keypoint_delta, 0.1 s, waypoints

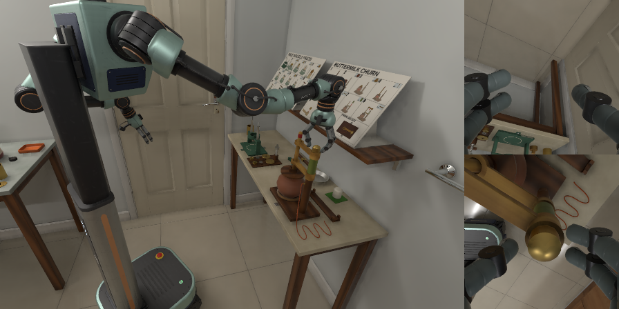R 343 399 816, -1 100 0, 77 1 -64, 42, tips 0 -30 146, 12 29 146, -12 29 147. L -446 529 1125, 29 93 23, -64 1 77, 54, tips 0 36 146, 12 -35 146, -12 -35 147. Base. Camera 758, 1 48 88, 100 -3 0

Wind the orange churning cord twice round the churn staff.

R500489500496500503503500497t500500500i500500500m500500500 L500499500501500499501500499t500499499i500500500m500500500 B500500500
